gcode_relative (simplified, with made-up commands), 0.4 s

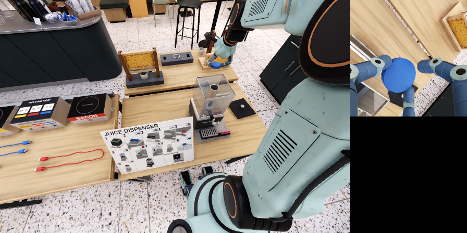R 551 -117 363, 44 -6 -90, 30 -93 21, 47, tips 0 -36 147, 19 12 143, -31 19 147. Base. Camera 41 197 739, 50 -10 -86, -19 -98 0

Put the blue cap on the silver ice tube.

G91 G1 X-81.8 Y26.6 Z12.4 A-0.8 B-4.0 C-13.7 S31.6
